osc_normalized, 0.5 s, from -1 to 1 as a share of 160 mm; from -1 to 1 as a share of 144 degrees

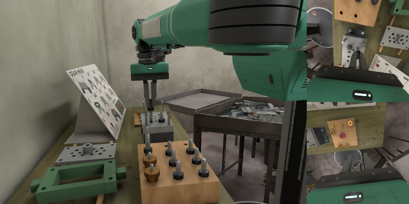R 421 -289 1048, 1 1 -100, 0 -100 -1, 36. L 526 35 984, 0 0 -100, 100 -6 0, 8. Camera 617 655 1141, -15 -96 -24, -99 17 -4

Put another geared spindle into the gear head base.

[0.000, 0.001, 0.000, 0.000, 0.000, 0.000, 0.35, 0.005, 0.000, -0.055, 0.000, 0.000, 0.000, 1.00]
